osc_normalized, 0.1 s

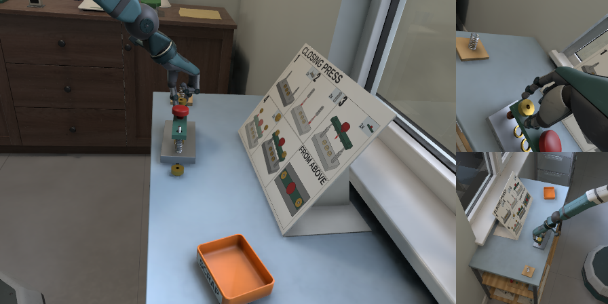R 696 -4 96, 0 0 -100, 100 -3 0, 15, tips 0 24 125, 29 63 126, 7 45 74. Camera 287 -837 502, 49 71 -51, 85 -51 10

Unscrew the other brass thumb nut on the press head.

[0.000, 0.000, 0.000, 0.000, 0.000, 0.000, 0.52, 0.020, 0.003, 0.001, -0.019, -0.002, 0.000, 0.000, 0.000, 0.000]
